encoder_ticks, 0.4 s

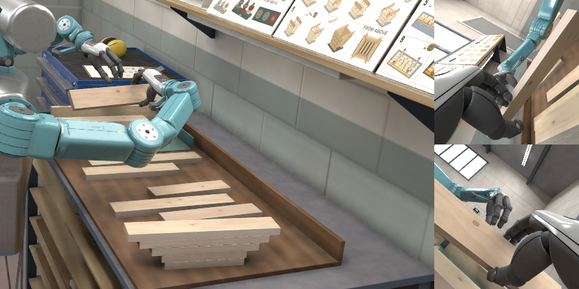R joints 90 -3 -59 55 136 -57 -68, 524 193 209, -19 75 -64, -15 62 77, 51, tips 15 13 124, 21 79 125, 5 79 125. L joints 63 89 -26 118 134 -51 -53, 465 276 238, 45 -33 -83, -22 86 -47, 39, tips 15 -20 124, 21 -74 125, 4 -74 125. Torso joints 203. Base. Camera -123 -1660 696, 43 85 -31, 90 -42 10
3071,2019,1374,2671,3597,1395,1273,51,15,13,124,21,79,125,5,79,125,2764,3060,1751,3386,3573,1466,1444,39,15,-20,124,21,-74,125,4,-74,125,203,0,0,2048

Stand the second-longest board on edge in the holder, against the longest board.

3088,1993,1349,2631,3647,1407,1233,37,20,53,113,20,53,119,4,64,121,2752,3041,1750,3421,3635,1575,1442,39,15,-20,124,21,-74,125,4,-74,125,204,0,0,2048
